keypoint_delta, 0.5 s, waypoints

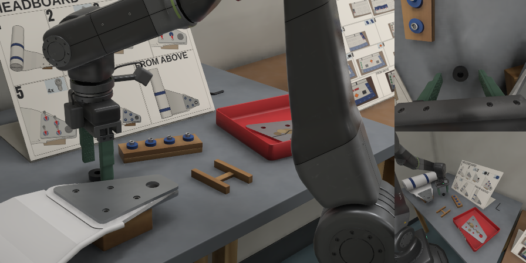R -165 494 989, 0 100 0, 51 0 -86, 69. Base. Camera 530, 0 40 92, 100 -1 0

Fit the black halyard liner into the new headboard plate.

R501512499511501481487501520 B500500500
